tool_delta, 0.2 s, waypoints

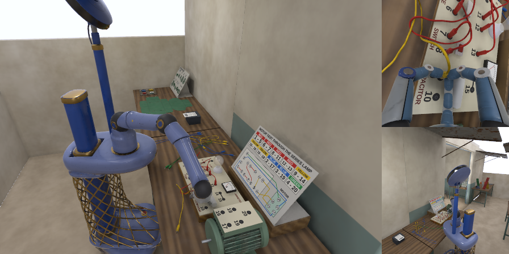R 64 834 794, 5 79 61, 99 -11 7, 7, tips 0 -13 133, 9 6 130, -4 10 130. Base. Camera 909, 0 48 88, 100 -1 0

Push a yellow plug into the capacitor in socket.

R495500500513479498493t500509494i491494494m503490494
